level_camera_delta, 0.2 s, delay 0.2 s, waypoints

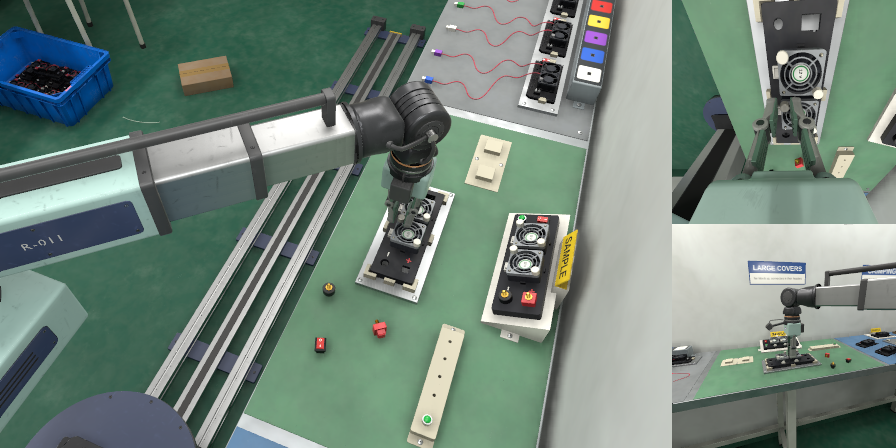R 108 737 586, -1 100 4, 93 2 -37, 17. Base. Camera 796, 0 79 61, 100 0 0

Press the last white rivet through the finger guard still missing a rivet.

R500498500500500501501 B501500500
